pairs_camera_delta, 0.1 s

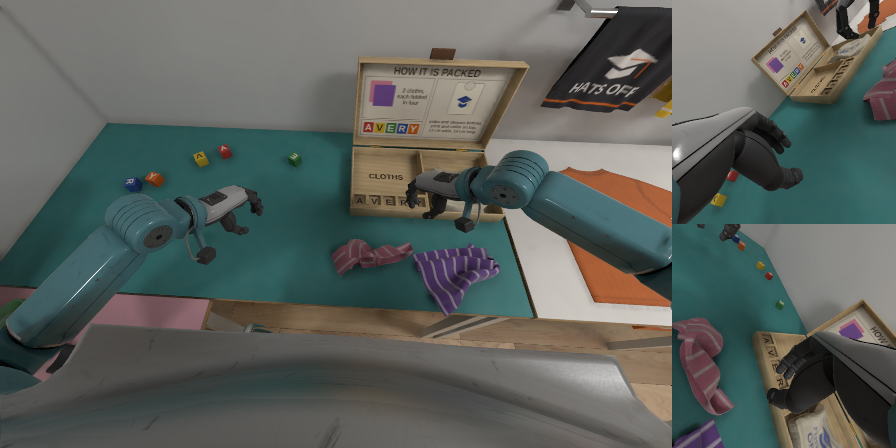R 198 -36 593, 0 50 87, -59 -70 40, 25, tips 15 28 123, 21 67 125, 4 69 125. L -195 -9 575, 14 38 91, -44 85 -29, 35, tips 15 -22 124, 21 -72 126, 4 -72 125. Base. Head 3 60. Camera 1417, 0 -50 -87

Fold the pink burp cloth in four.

R: position x=+1 y=+5 z=+1 rotation rx=+0.0 ry=-2.7 rz=-4.8 grip=+1 thumb thumb_x=+0 thumb_y=-3 thumb_z=+1 index index_x=+0 index_y=+2 index_z=+1 middle middle_x=+0 middle_y=-1 middle_z=+1 | L: position x=+28 y=+12 z=+0 rotation rx=+3.0 ry=+3.5 rz=-0.9 grip=-1 thumb thumb_x=+0 thumb_y=+0 thumb_z=+0 index index_x=+0 index_y=+0 index_z=+0 middle middle_x=+0 middle_y=+0 middle_z=+0 | base forward=+0 left=+0 turn_left=+0.0
